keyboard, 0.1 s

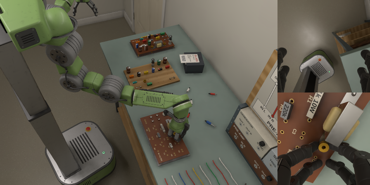R 188 1082 605, 6 100 -5, 67 0 74, 14, tips 18 -15 146, 18 15 147, -18 10 146, -18 -10 146. L -367 934 1464, 0 100 0, 100 0 -2, 126, tips 18 74 147, 18 -74 147, -18 -74 147, -18 74 147. Base. Camera 1124, -1 77 63, 100 1 0

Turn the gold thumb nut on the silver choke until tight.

R> a2 s2 e12 x14
